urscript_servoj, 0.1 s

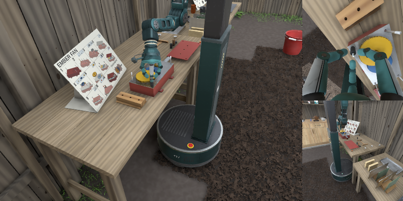R joints -83 5 101 23 -71 142, 95 392 940, 3 4 -100, 49 -87 -2, 30, tips 0 -24 152, 20 12 152, -20 12 152. Torso joints 835. Base. Camera -361 1184 1543, 39 -66 -64, -88 -46 -6
servoj([-1.4413, 0.0818, 1.7647, 0.3946, -1.2431, 2.4728])
rq_move(202)
set_thumb([0.000, -0.024, 0.152])
set_index([0.020, 0.012, 0.152])
set_middle([-0.020, 0.012, 0.152])
set_torso([0.835])
set_base([0.000, 0.000, 0.0000])

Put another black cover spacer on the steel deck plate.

servoj([-1.3884, 0.0717, 1.8969, 0.3875, -1.3591, 2.5129])
rq_move(197)
set_thumb([0.000, -0.025, 0.152])
set_index([0.022, 0.012, 0.152])
set_middle([-0.022, 0.012, 0.152])
set_base([0.000, 0.000, -0.0002])
